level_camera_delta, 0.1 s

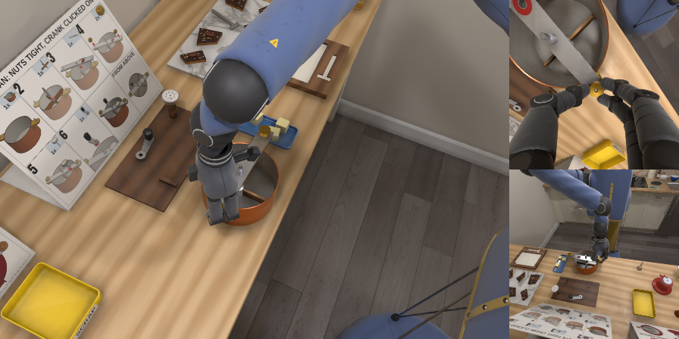R -27 787 418, 0 100 -1, 35 -1 -94, 14, tips 0 -18 176, 15 20 178, -15 16 177. Camera 901, 6 84 54, 100 -7 0

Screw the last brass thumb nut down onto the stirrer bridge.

R501499500501548500487t500517492i500487496m500487495
